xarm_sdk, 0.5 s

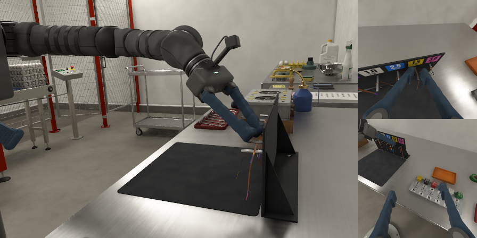R 495 -332 193, 74 18 -65, 37 -92 17, 124. L 825 -56 132, 62 -41 -67, -55 -83 0, 19. Camera 805 -610 299, -22 95 -25, 98 21 -5
right.set_servo_cartesian([494.5, -332.3, 192.6, 165.5, -48.1, 32.6])
right.set_gripper_position(850)
left.set_servo_cartesian([825.3, -56.1, 132.2, 179.7, -48.0, -33.4])
left.set_gripper_position(130)

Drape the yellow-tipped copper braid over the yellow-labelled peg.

left.set_servo_cartesian([811.3, -53.7, 149.8, 179.8, -48.0, -33.5])
left.set_gripper_position(151)
